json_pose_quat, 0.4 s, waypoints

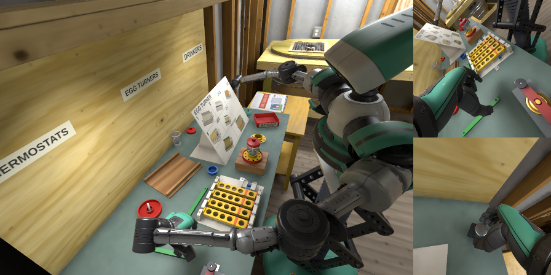R 538 -678 46, 15 15 -98, 70 -71 0, 46, tips 15 16 124, 21 78 126, 4 78 125, -12 78 122, -27 80 109. L 546 340 114, 0 1 -100, 34 94 1, 46, tips 15 -5 124, 15 -88 125, 6 -44 74, -10 -40 66, -22 -39 59. Base. Camera 397 648 754, 16 -79 -60, -99 -15 -7
{"right": {"position": [0.538, -0.678, 0.046], "rotation": [0.041, -0.919, -0.379, -0.098], "gripper": 0.046, "thumb": [0.015, 0.016, 0.124], "index": [0.021, 0.078, 0.126], "middle": [0.004, 0.078, 0.125], "ring": [-0.012, 0.078, 0.122], "little": [-0.027, 0.080, 0.109]}, "left": {"position": [0.546, 0.340, 0.114], "rotation": [0.001, -0.174, -0.985, -0.006], "gripper": 0.046, "thumb": [0.015, -0.005, 0.124], "index": [0.015, -0.088, 0.125], "middle": [0.006, -0.044, 0.074], "ring": [-0.010, -0.040, 0.066], "little": [-0.022, -0.039, 0.059]}, "base": [0.000, 0.000, 0.000]}

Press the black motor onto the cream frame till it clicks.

{"right": {"gripper": 0.034, "thumb": [0.015, 0.023, 0.124], "index": [0.021, 0.069, 0.126], "middle": [0.004, 0.070, 0.125], "ring": [-0.012, 0.071, 0.122], "little": [-0.027, 0.073, 0.109]}, "left": {"ring": [-0.010, -0.040, 0.065], "little": [-0.021, -0.039, 0.059]}}
